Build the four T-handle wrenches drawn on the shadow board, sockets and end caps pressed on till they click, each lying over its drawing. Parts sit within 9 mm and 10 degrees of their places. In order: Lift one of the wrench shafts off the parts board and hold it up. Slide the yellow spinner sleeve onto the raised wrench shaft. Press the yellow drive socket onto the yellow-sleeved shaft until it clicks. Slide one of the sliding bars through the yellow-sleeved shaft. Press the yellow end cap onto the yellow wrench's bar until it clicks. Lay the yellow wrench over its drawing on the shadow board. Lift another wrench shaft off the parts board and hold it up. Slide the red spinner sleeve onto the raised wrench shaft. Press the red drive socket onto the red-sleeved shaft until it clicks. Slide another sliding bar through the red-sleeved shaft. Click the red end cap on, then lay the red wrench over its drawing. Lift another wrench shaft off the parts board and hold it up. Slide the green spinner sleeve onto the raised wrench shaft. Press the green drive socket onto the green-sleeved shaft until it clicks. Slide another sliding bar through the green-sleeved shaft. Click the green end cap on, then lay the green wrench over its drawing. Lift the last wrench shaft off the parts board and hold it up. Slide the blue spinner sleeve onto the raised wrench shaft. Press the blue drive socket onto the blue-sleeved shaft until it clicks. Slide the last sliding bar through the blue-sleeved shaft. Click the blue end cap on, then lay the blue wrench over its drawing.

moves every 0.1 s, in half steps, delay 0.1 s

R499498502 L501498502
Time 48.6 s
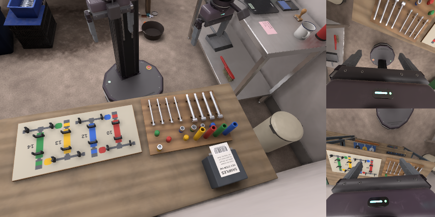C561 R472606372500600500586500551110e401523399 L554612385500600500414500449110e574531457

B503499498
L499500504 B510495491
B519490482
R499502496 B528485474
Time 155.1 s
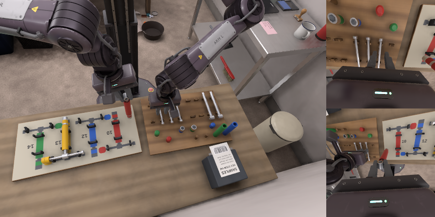C561 R487628325523597506406524477017e399563333 L519667334500600500402500479022e572580380

L501532502
L500524502
L500516502500500500478
L500510502
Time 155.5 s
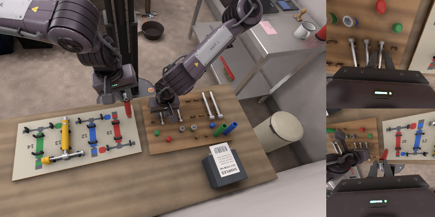C561 R487628325523597506406524477017e399563333 L519674334501600501402501479022e571581379

L500504502
L500500502
hold
hold
hold
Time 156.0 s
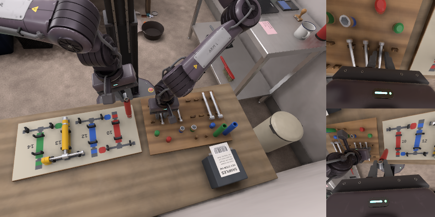C561 R487628325523597506406524477017e399563333 L519676334501600501402501478022e570581379

hold
hold
hold
L498476501498500501500
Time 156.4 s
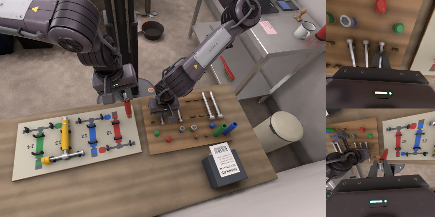C561 R487628325523597506406524477017e399563333 L519676334501600501402501478007e570581379

L497454497496500507500
L489448485495500521500
L480450472493500537500
L474450463490500551500
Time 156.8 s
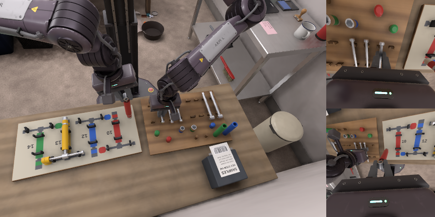C561 R487628325523597506406524477017e399563333 L518670333496600499402496479007e575579381

R500498502 L472448456488498559500
L473444452485498560500
L473442452485500560500
L472442454485500562500e507510520
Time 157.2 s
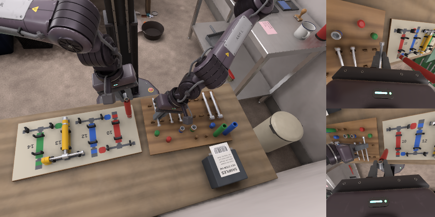C561 R487628325523597506406524477017e399563333 L513659323458591491412458480007e583579391

L472440454485498562500e499514512
L475438453485498560500
L474438455485498560500
L475438457487498561500
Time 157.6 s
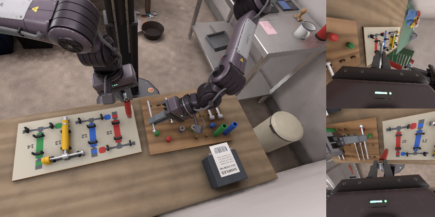C561 R487628325523597506406524477017e399563333 L506644311419556481446417487007e583582394

L477438457487500561500
L478442464487500552500
L472452473490498543500
L456464485493498527500
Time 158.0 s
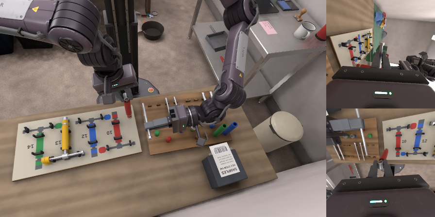C561 R487628325523597506406524477017e399563333 L502631301404514477486401497007e575588390

L445476499497500512500
L453484505499500504500
L468490506
L485494504
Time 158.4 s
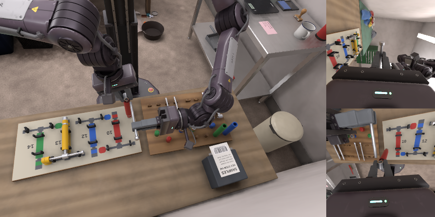C561 R487628325523597506406524477017e399563333 L493626299403500477500400500007e570593389

hold
hold
hold
L496496507
L493494513
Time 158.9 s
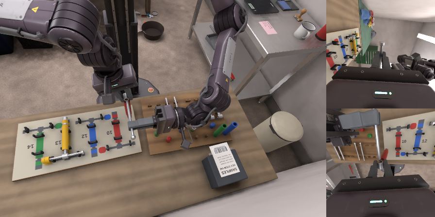C561 R487628325523597506406524477017e399563333 L490625299403500476500400499007e569593389

L492494515
L494496515
L497498514
L497498514
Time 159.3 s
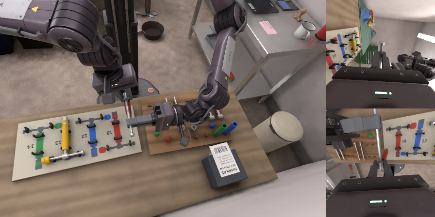C561 R487628325523597506406524477017e399563333 L489625301403501476499400500007e570594392

L495496511
hold
hold
hold
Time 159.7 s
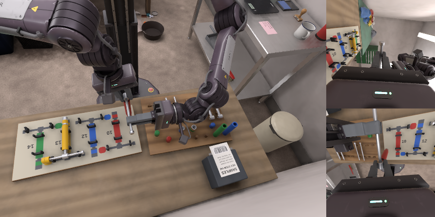C561 R487628325523597506406524477017e399563333 L489625303403501476499400500007e571595393

L495496521
L490496543
L487496552e516510535
L487496554e517506533
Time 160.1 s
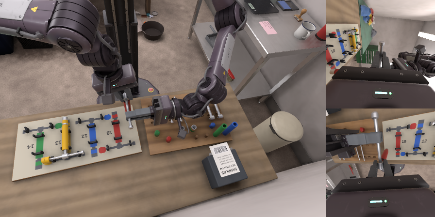C561 R487628325523597506406524477017e399563333 L487625308403501476499400500007e572596397

L489496547
L489498536
L491498527
R500502502500500500510 L493496519
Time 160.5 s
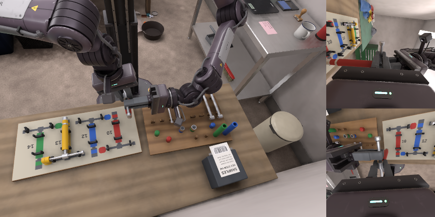C561 R487627325523597506406524477017e399563333 L485625317403501476499400500007e576598405

R500500502500500500509 L495496511
hold
hold
R499500506 L500498502
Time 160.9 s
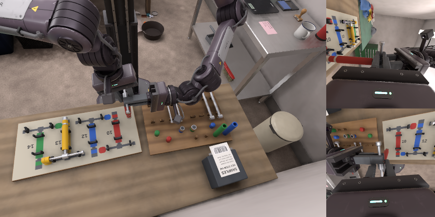C561 R487628325523597506406524477026e399563333 L484624319403501476500400500007e576598407

R496496517e494490499
R490494531e490478498
R490494531e492480498
R492494523e494484499
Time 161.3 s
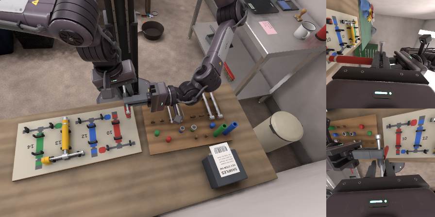C561 R486627329523597506406524477026e398561332 L485624319403501476500400500007e576598407

R497496514
hold
R500500502
R500500502500500500474
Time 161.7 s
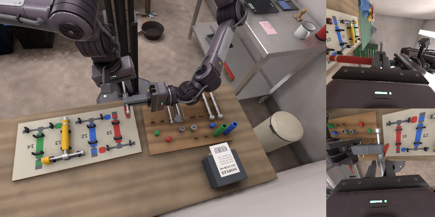C561 R485627331523597506406524477026e397559332 L485625319403501476500400500007e576598407

hold
hold
hold
hold
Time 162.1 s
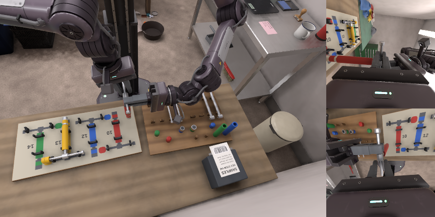C561 R485627331523597506406524477012e397559332 L485625319403501476500400500007e576598407

hold
hold
hold
hold
hold
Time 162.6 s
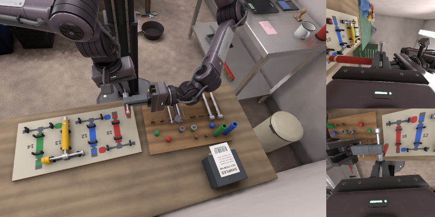C561 R485627331523597506406524477007e397559332 L485625319403501476500400500007e576598407

hold
L500498502500500500512
hold
hold
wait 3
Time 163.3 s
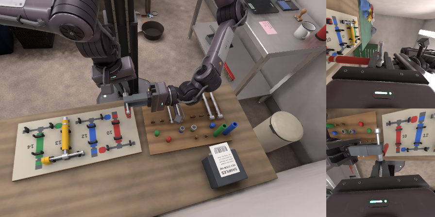C561 R485627331523597506406524477007e397559332 L485624319403501476500400500019e576598407

L501500504
L518500509
L540500512
L555506511502500490500
L558518506506500477515
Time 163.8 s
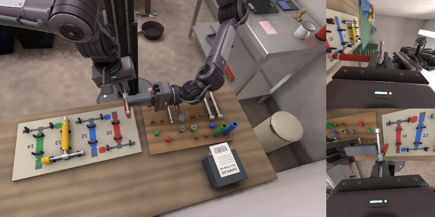C561 R485627331523597506406524477007e397559332 L488625320403501476500400499019e578597408

L549532493508502461500
R498498501500502500500 L539546485512502449500
R498498500500512502500e503488497 L535550482514500442500
R498498500501526502500e510478494 L535552482515500438500
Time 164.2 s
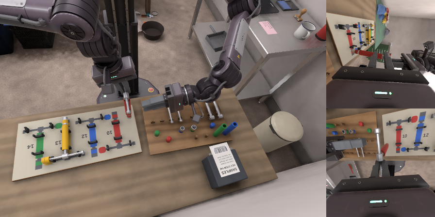C561 R485627331523597506406523477007e397559332 L500630319405523478478403495019e584589406

R500498498503542505500e513460491 L539550483515500438500
R501498496504556507500e521450489 L541548483513500439500
R501498496504564509500e530450489 L541546483513500439500
R503500497506566510500 L543546484515500438500
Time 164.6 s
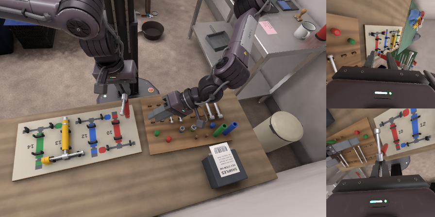C561 R486628331520598503402520502007e399551331 L508642315426565483437424484034e584581395

R501500496506568510500 L545546484515500438500
R499500496506568510500 L543542484513500439500
R501500496506568510500e547412495 L539536485512500443500e440468426
R500500500506568510500e552396496 L536532488512500451500e435464429
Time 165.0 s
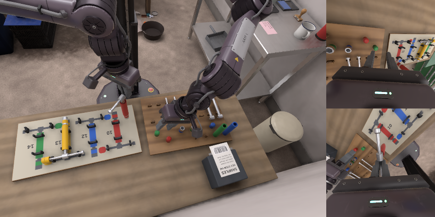C561 R486628329512599498418511556007e405549329 L520654310469595492408468478034e575575380

R499496496503564511500e543444502 L531528493509498461500e437474446
R500500500504560509500e535480500 L521528497507498473500
R500498500504550507500e533484502 L509526498503500486500
R500498500502538507500e524482502 L501522502
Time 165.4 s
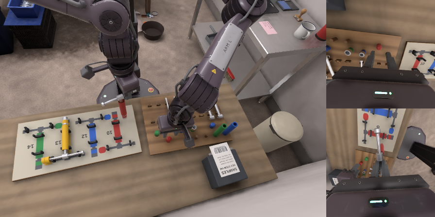C561 R487629328504600499454503589007e415534329 L526661308498600500403498476034e563570368

R500498500501526504500 L499512504
R501496502501518502500 L499502504498500500500
hold
hold
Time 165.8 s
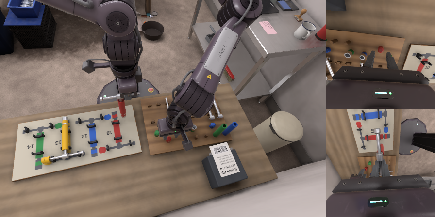C561 R487629328500600500475500597007e418532329 L527664307500600500403500476034e562571368

R498498501
hold
hold
hold
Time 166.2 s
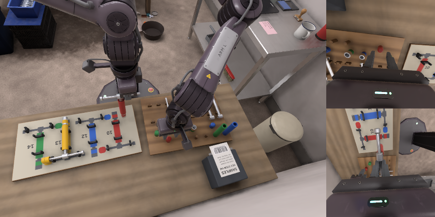C561 R487629328500600500475500597007e418532329 L527664307501600500403500476034e562571368

R499496504
R497494503
hold
hold
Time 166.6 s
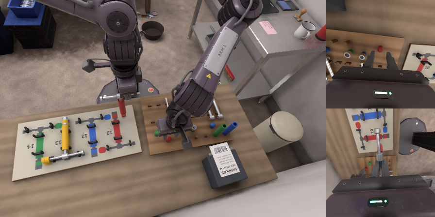C561 R487629328500600500475500597007e418532329 L527664307500600500403500476034e562571368

hold
L501516502
L501532502
L501536504
